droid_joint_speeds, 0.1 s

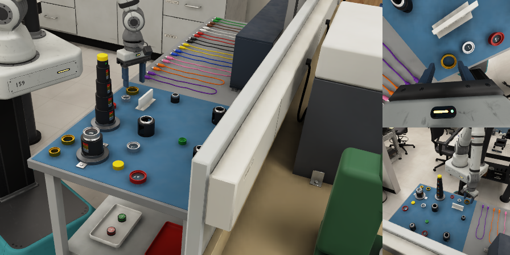R joints -50 32 130 -2 17 56, 313 302 44, 1 0 -100, -7 -100 0, 58. Torso joints 544. Base. Camera 1400 -607 732, -56 64 -52, 72 69 6

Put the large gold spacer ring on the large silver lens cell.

[-0.01, 0.05, 0.01, 0.00, -0.06, 0.01, 0.47, 0.000, 0.000, 0.000, 0.00]
